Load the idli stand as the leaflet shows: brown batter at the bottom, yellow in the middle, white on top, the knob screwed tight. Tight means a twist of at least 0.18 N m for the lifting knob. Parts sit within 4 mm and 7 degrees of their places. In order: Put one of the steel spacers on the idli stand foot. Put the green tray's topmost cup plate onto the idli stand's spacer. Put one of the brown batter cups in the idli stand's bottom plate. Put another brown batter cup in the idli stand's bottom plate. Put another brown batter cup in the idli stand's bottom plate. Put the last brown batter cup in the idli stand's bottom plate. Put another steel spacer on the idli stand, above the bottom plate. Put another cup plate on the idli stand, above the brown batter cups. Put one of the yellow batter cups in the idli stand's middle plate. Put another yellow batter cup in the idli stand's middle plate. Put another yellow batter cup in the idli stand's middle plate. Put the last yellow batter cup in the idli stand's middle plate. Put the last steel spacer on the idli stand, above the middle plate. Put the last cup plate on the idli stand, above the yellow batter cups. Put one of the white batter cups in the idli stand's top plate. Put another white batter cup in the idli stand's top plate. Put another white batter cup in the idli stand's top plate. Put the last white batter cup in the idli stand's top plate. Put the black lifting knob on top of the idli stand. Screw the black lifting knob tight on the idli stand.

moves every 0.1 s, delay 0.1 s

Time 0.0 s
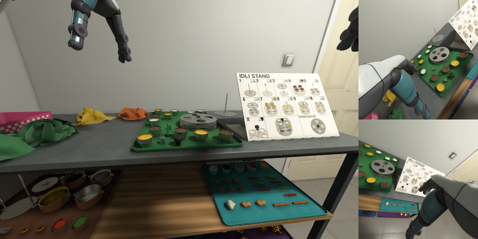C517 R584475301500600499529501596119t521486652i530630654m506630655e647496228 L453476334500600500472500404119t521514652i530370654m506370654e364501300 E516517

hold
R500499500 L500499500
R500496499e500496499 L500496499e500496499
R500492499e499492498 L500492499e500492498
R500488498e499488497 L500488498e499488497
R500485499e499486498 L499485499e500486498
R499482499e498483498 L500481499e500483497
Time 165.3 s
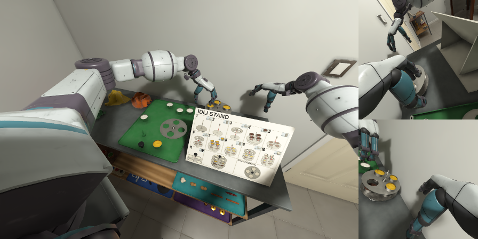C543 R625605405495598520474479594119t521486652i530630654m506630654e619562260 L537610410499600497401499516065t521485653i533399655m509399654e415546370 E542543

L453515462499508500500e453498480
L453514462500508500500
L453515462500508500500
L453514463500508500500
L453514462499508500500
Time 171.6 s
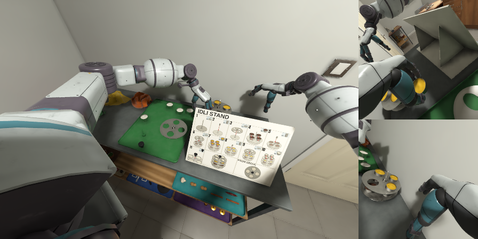C543 R625605405495598520474479594119t521486652i530630654m506630654e619562260 L534621404499600499413500549046t521476653i534409654m509410654e416549370 E542543

L554493510e551502510
L550494509e549501508
L543495508e543500505
L535498506
L524502504
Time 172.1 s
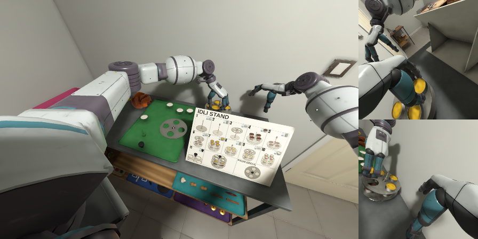C543 R625605405495598520474479594119t521486652i530630654m506630654e619562260 L562618410499600499413500549046t521476653i534409654m509410654e442550374 E542543

L515505503
L507506501
L503502501
hold
hold
hold
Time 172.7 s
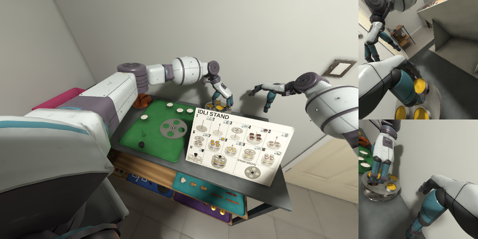C543 R625605405495598520474479594119t521486652i530630654m506630654e619562260 L568619411500600500413500549046t521476653i534409654m509410654e450552375 E542543

hold
L501505499
L502510498
L502515498
L501514499
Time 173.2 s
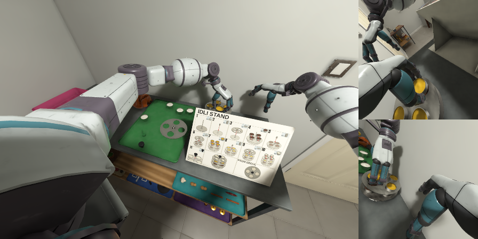C543 R625605405495598520474479594119t521486652i530630654m506630654e619562260 L569622410500600500413500549046t521476653i534409654m509410654e450553374 E542543

L500513500
L499511500t503482497
L499507501
hold
L500500500
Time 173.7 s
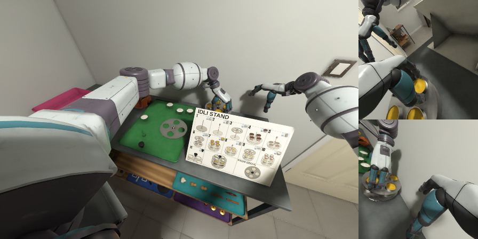C543 R625605405495598520474479594119t521486652i530630654m506630654e619562260 L569627410500600500413500549046t522476653i534409654m509410654e451556374 E542543

hold
hold
Lt501491498i499505499m500504499
L500499500t499500500i500501500m500501500
L500498500t500501500i500499500m500499500
Le501495501
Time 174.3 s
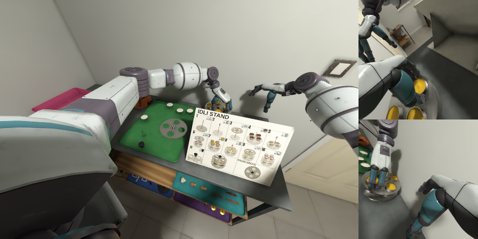C543 R625605405495598520474479594119t521486652i530630654m506630654e619562260 L569627410500600500413500549047t522477653i534408654m509410654e451556374 E542543

L500498500t501500500i500498500m500499500
L500495500m500499500
L500483500t500504500i500495500m500494500
L500469500t499508500i500492500m500491500
L500459500t499507500
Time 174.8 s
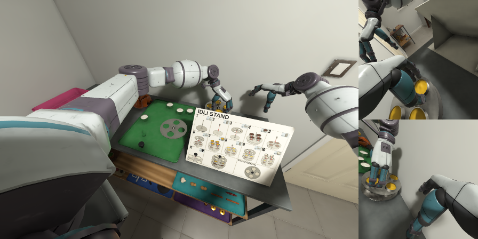C543 R625605405494598520474479594119t521486652i530630654m506630654e619562260 L569623410500600500413500549055t522480653i534404654m509405654e451554374 E542543

L500458499e498481503
L500463499t500501500i499499500e500482503
L500470500e500485502
L501482500
hold
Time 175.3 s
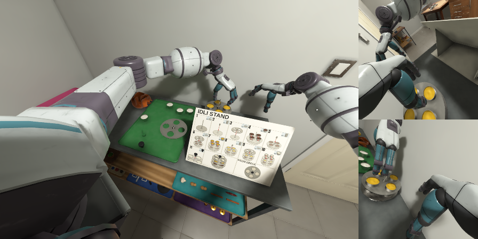C543 R625605405495598520474479594119t521486652i530630654m506630654e619562260 L569605410500600500413500549066t521486653i533399654m509399654e449545375 E542543

L500500500
hold
hold
Lt500501500i500499500
Lt500506501i498492502m499512497
Lt500516501i494481501m498536475
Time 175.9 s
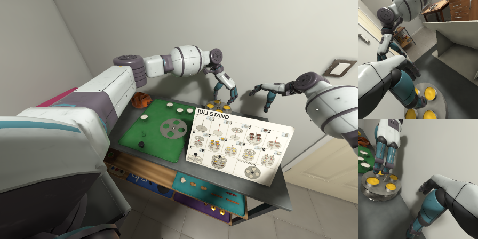C543 R625605405495598520474479594119t521486652i530630654m506630654e619562260 L569604410500600500413500549066t521486653i533398654m509399654e449544375 E542543

Lt500520500i492480500m499544452
Lt500520498i491485498m501531447
Lt500514498i494490497m501511469
Lm501503489
Lm500500494
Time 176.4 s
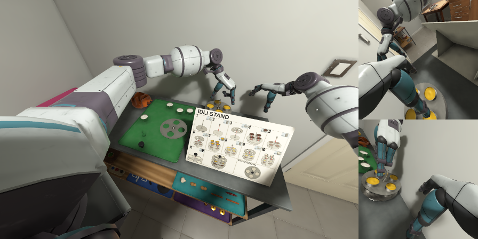C543 R625605405495598520474479594119t521486652i530630654m506630654e619562260 L569604410500600500413500549081t521511653i523374654m508446599e449544375 E542543

hold
L496500504t500497501i499504501
L490501510500499500500t500493502i499508502
L482502518500497500500t500490501i499510501
L476502523500495500500t500489501i500510501
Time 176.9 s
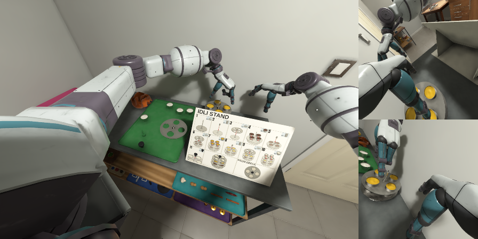C543 R625605405495598520474479594119t521486652i530630654m506630654e619562260 L567604412500600500413500549080t521511653i521375654m508446593e448545375 E542543

L471502528500493500500t500490500i500510500e483499499
L469503530500493500500t500490500i500510500e483498499
L467502532500492500500t500490500i500511500e483498499
L467504531500492500500t500490500i500510500e484500499
L467502532500491500500t500491500i500511500e483500498
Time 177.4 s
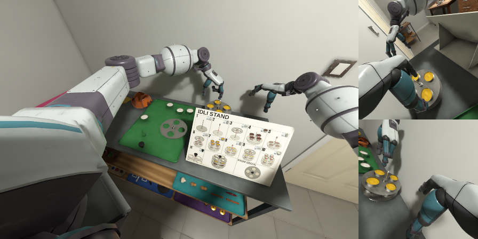C543 R625605405495598520474479594119t521486652i530630654m506630654e619562260 L553605425500600500408500539055t522494654i521392655m508446593e440545375 E542543

L467503532500491500500t500491500i500511500e485500498
L467505532500492500500t500491500i501511500e489501499
L468508531500492500500t500491500i501511500
L474516527500492501500t500491500i501506500
L481529521501492501500t500490500i500506500
